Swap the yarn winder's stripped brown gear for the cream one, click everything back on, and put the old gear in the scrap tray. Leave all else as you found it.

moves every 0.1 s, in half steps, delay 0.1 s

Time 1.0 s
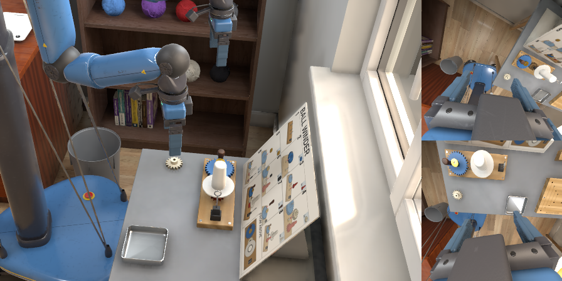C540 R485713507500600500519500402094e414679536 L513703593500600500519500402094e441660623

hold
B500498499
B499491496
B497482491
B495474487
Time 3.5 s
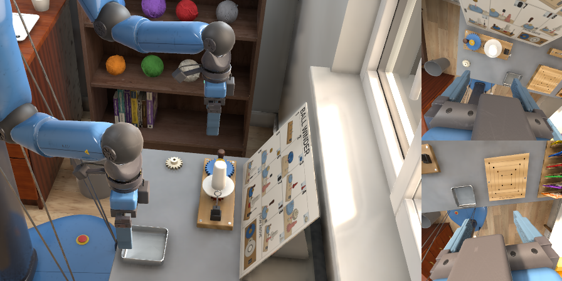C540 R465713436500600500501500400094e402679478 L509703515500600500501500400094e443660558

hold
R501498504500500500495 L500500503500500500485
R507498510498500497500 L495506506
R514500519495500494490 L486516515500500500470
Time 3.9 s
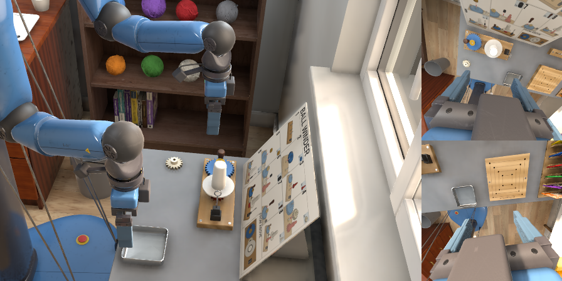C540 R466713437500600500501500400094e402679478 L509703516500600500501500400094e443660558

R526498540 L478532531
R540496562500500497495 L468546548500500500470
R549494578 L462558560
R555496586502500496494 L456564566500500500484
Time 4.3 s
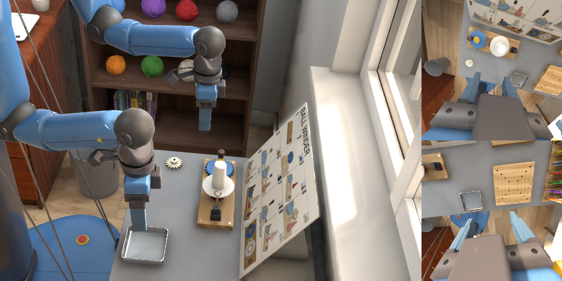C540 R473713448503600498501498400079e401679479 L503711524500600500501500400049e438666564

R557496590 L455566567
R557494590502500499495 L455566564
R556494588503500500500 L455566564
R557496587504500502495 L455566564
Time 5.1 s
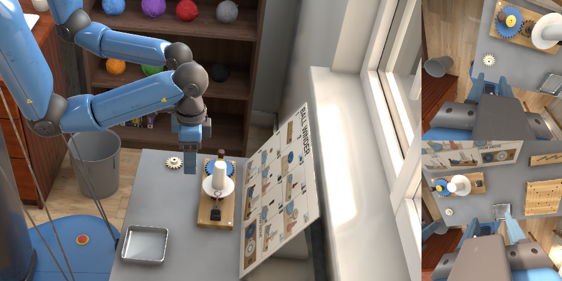C540 R498711487503600500501500400058e419677482 L485739551500600500501500400034e412678582

R557494587 L494510509
R556496585 L498502501
R552496579
R545494569
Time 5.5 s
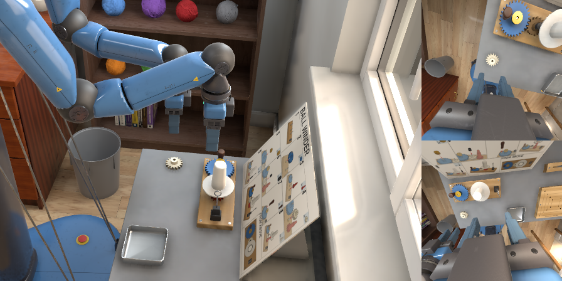C540 R511710507500600499501499400058e434671489 L484741553500600500501500400034e410678583

R531494549
R518496529
R507498513
hold
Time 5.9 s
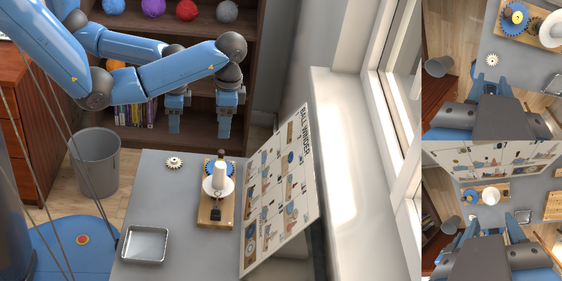C540 R516709516500600499501499400058e442667494 L484741553500600500501500400034e410678583

hold
R502500499
hold
R500500500
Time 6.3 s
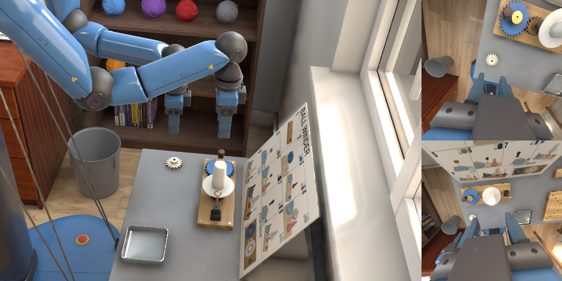C540 R517709516500600500501500400058e442667494 L484741553500600500501500400034e410678583

R500508500e500508500 L498508501e498508501
R500520500e500522500 L498522501e498522501
R499534498e500536500 L500534500e500536500
R500544500e499542498 L502544499e500542500
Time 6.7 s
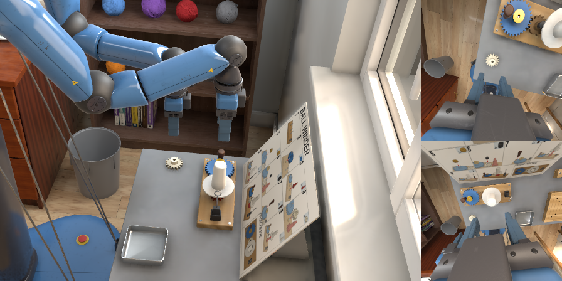C540 R517712516500600500501500400058e442669494 L483743553500600500501500400034e410680583

R500554500e497544500 L500554500e500542500
R500548500e499542498 L500548500e500540500
R498538501e500540500 L500538500e500540500
R498538501e500540500 L500538500e500540500
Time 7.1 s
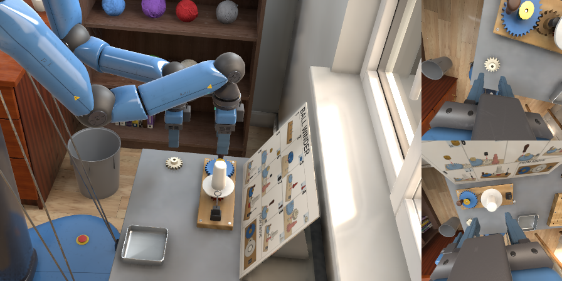C540 R517724516500600500501500400058e441679494 L484755553500600500501500400034e410690583

R500540500e500540500 L498540501e500540500
R500538500e500540500 L500538500e500540500
R500536500e500540500 L500538500e500540500
R500536500e500540500 L500536500e500540500
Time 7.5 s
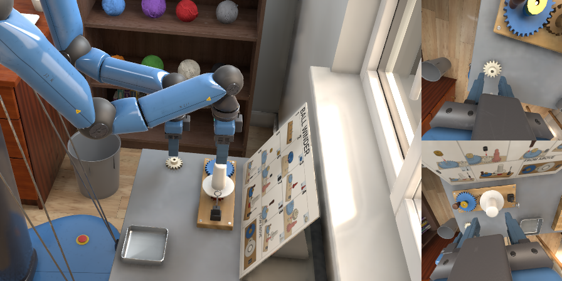C540 R517733516500600500501500400058e441688494 L484764553500600500501500400034e410699583

R500530500e502540499 L500530500e498540501
R500516500e503528500 L500516500e498530501
hold
hold
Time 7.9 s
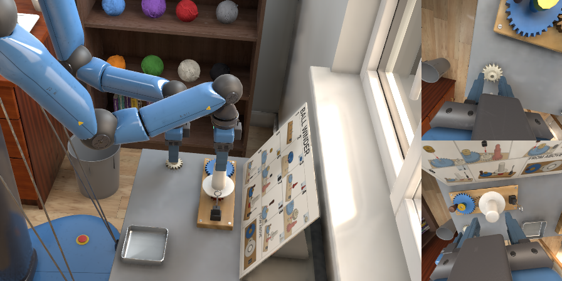C540 R517738516500600500501500400058e442696494 L484769553500600500501500400034e410707583

hold
hold
hold
R499512498
R499524498500500500495
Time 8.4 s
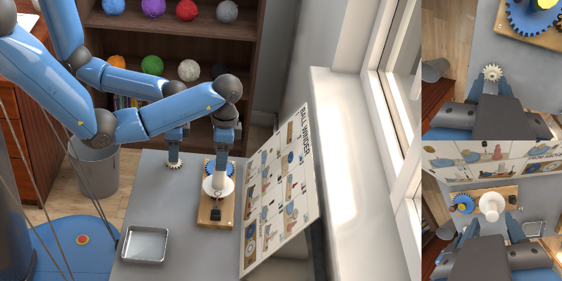C540 R517738516500600500501500400058e442696494 L484769553500600500501500400034e410707583

R500542500
R500558500500500500492 L499502498
R499566498 L500510500
R499564498502500499500 L500520500
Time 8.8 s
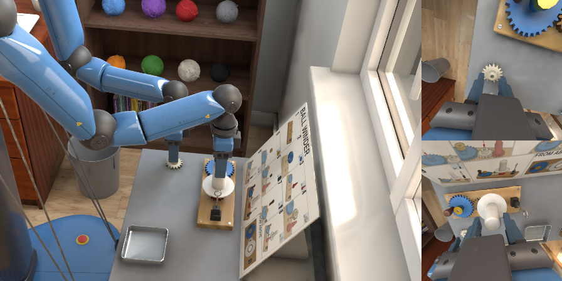C540 R517747516500600500501500400050e441696494 L484769553500600500501500400034e410707583

R499548498 L502524499
R499528498 L502522499
R500512500 L500514500
hold
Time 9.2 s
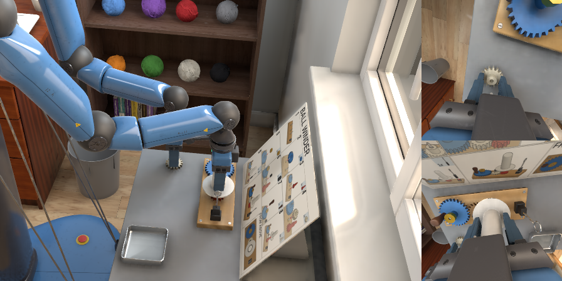C540 R517758516500600500501500400050e440697493 L484774553500600500501500400034e411707583

hold
R500500500500500500460 L500498500500500500466
R500500500500500500460
R500498500500500500460
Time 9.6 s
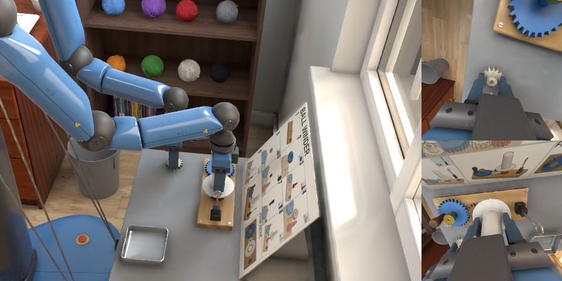C540 R517758516500600500501500400050e440697493 L484775553500600500501500400034e410707583

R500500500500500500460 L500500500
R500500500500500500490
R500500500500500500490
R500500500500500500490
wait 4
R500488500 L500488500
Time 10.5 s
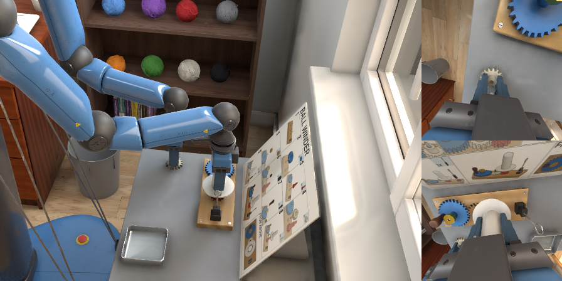C540 R517758516500600500501500400039e440697493 L484775553500600500501500400020e411707583

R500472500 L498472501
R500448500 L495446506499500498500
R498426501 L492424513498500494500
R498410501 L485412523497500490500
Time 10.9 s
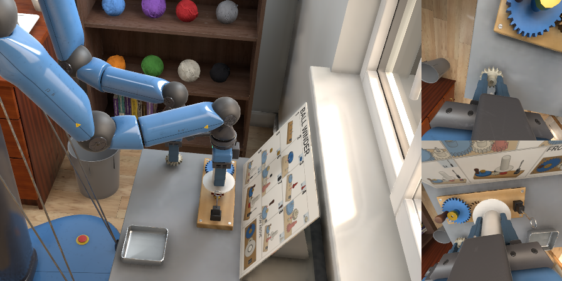C540 R517752516500600500501500400039e440697493 L484768553501600500501500400020e409707584

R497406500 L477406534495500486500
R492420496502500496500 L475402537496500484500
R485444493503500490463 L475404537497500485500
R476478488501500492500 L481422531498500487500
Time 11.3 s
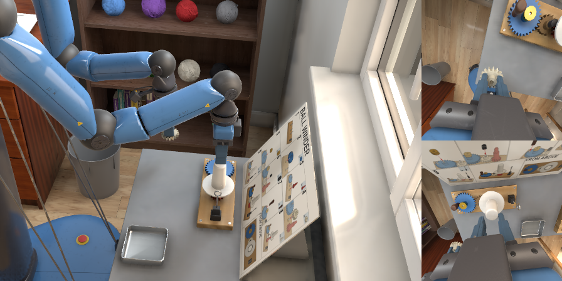C540 R516733516502600501501501400029e441696493 L479747560511599496501496400020e399708588

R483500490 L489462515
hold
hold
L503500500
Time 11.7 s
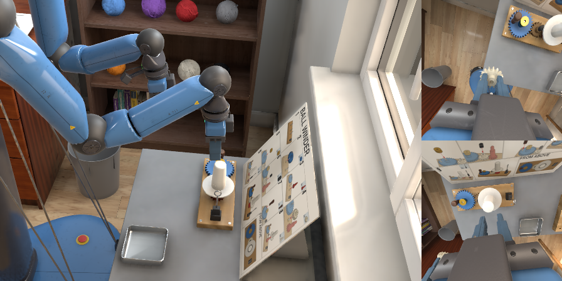C540 R513730514506600502501502400018e437698492 L476737564517598495500495400020e395708589

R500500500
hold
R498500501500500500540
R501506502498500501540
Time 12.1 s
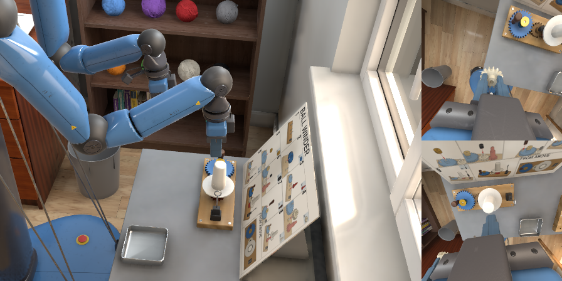C540 R513730514506600502501502400000e437698492 L477737564517598495500495400020e396708589

R507514503500500503540
R512526506499500506540
R516534508497500507540
R512528506499500506540
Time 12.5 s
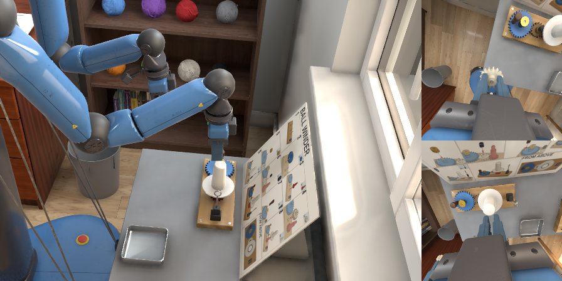C540 R514734515503600501501501400017e439697493 L477737564517598495500495400020e395708589

R508516504500500503500
hold
R500502500
R500500500500500500500
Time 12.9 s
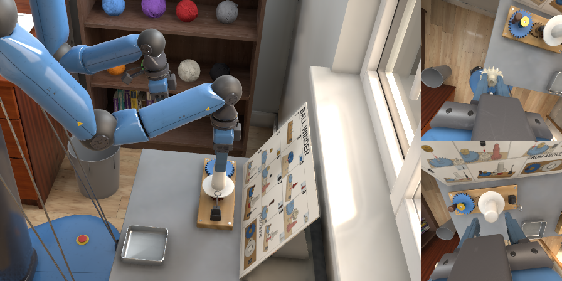C540 R516738516500600500501500400057e441696494 L477737564517598495500495400020e395708589

hold
R500500500
R500510500
R500522500500500500496
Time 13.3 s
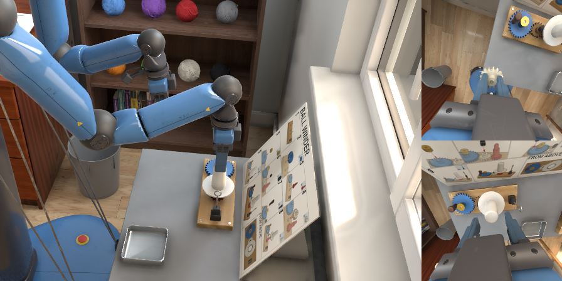C540 R517739516500600500501500400057e441696494 L477737564517598495500495400020e395708589

R500540500
R500558500500500500493
R500566500
R500562500
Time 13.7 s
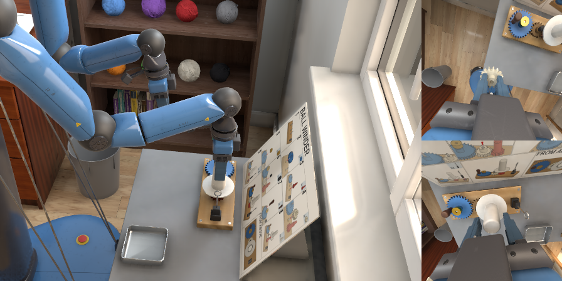C540 R517749516500600500501500400050e441696493 L477737564517598495500495400020e395708589

R500546500
R498528501
R498512501
hold
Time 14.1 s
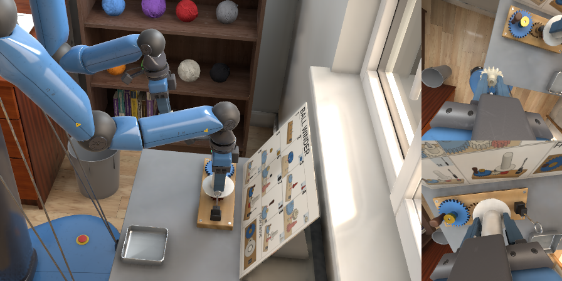C540 R517758516500600500501500400050e440697493 L477737564517598495500495400020e395708589

hold
R500498500500500500460
R500498500500500500460
R500498500500500500460
R500500500500500500460
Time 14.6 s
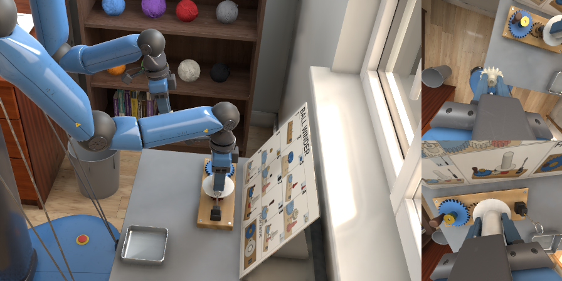C540 R517758516500600500501500400039e440697493 L477737564517598495500495400020e395708589

R500500500500500500490
R499500498500500500490
R499500498500500500490
R500500500
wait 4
R500494500
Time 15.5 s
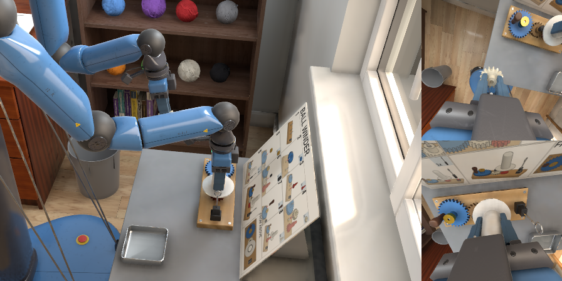C540 R517758516500600500501500400039e440697493 L477737564517598495500495400020e395708589

R500484500
R500472500
R500464500
R500452500
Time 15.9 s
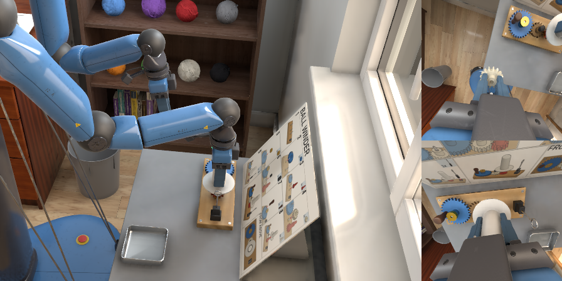C540 R517754516500600500501500400039e440697493 L477737564517598495500495400020e395708589

R500448500
R500468500
R500490500
hold
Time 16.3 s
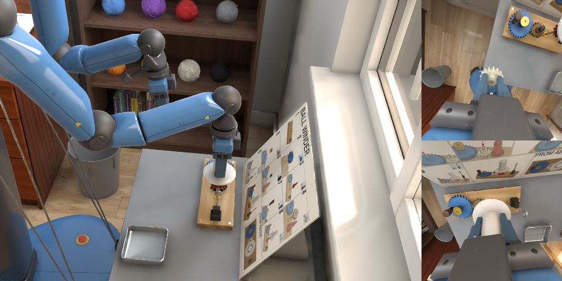C540 R517746516500600500501500400039e441696493 L477737564517598495500495400020e396708589

hold
R497488500 L497492502
R497472500 L495482506500500497500
R500452500 L493472510498500494500
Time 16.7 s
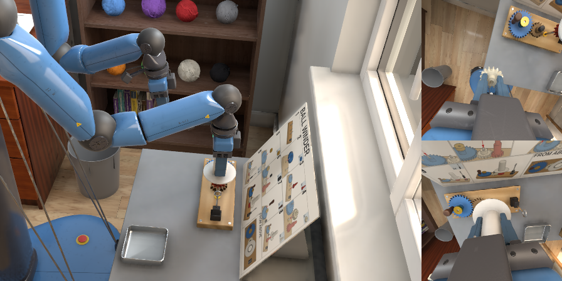C540 R517744516500600500501500400039e441696493 L477736564517598495500495400020e395708589

R500434500500500497500 L489466513498500494500
R493436497501500492500 L491470511499500496500
R485452493503500490500 L493478507
R470486485 L497488502499500498500
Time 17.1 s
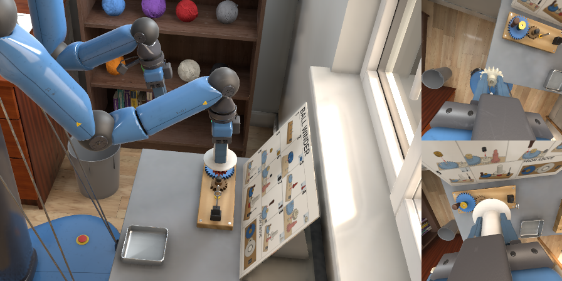C540 R516731515504600501501501400039e441696493 L475729567521598494500494400020e393708590

R456518477
R443546472497500507500 L500500500
R435562468497500512500
R434568466
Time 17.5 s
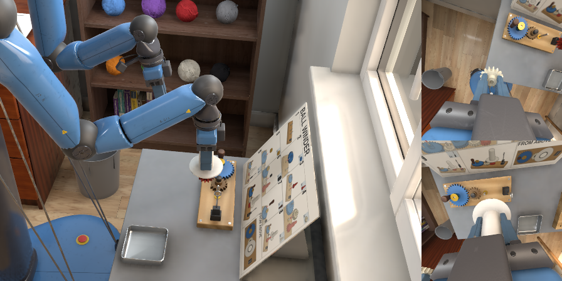C540 R505737510502600501501501400039e431701490 L475729567522597494500494400020e393708590

R434568466
R437562471
R447552474
R464536481
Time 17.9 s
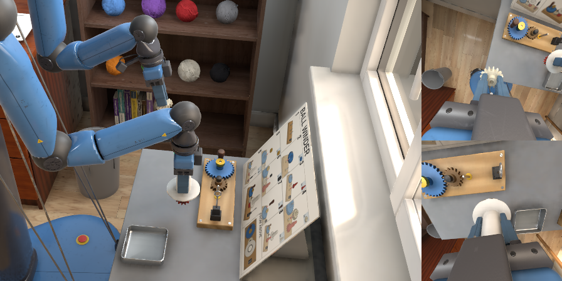C540 R491751503500600500501500400039e416706485 L474729567522597494500494400020e393708590

R479522491
R490510497
hold
hold
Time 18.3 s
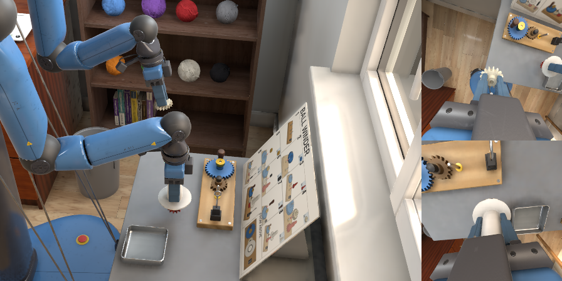C540 R487756501500600500501500400039e409707483 L474729567522597494500494400020e393708590

R500506500
R499516498
R499526498
R500532500
